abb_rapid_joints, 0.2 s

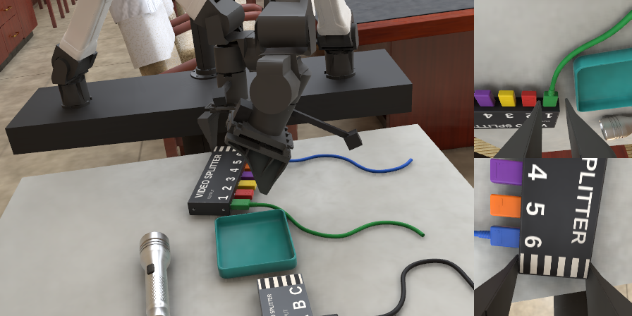R joints 65 37 94 46 99 -103, 304 54 20, 16 -2 -99, -21 -98 -1, 73. L joints 18 43 74 53 62 -70, 494 110 53, -1 -50 -87, 100 -2 0, 26. Camera 1270 110 513, -88 -5 -47, 1 99 -11
T_ROB_R: MoveAbsJ [64.6,37.0,94.1,46.2,98.7,-103.5], vmax, fine, tool0;
T_ROB_R: g_MoveTo 73.0;
T_ROB_L: MoveAbsJ [18.3,42.8,74.4,53.0,61.7,-70.2], vmax, fine, tool0;
T_ROB_L: g_MoveTo 26.3;

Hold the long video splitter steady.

T_ROB_R: MoveAbsJ [64.6,37.0,94.1,46.3,98.8,-103.4], vmax, fine, tool0;
T_ROB_R: g_MoveTo 59.6;
